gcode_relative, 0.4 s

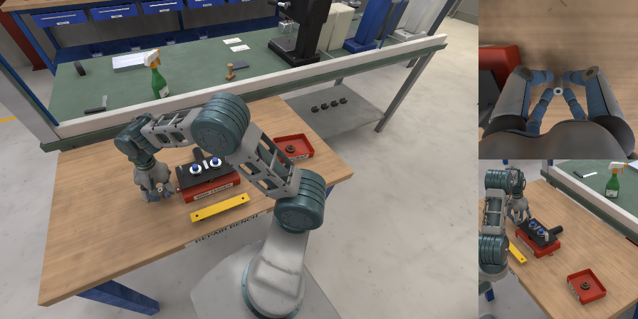R 500 175 27, 0 0 -100, 77 64 0, 31, tips 0 -25 157, 25 0 157, 0 25 157, -25 0 157. Base. Camera 7 126 688, 56 -31 -76, -48 -88 0

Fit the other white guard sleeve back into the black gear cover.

G91 G1 X0.1 Y0.1 Z-0.4 A0.0 B0.0 C0.0 S18.9
M100 (thumb) 0.0 6.9 0.0
M100 (index) -8.6 0.0 0.2
M100 (middle) 0.0 -8.1 0.2
M100 (ring) 6.7 0.0 -0.1
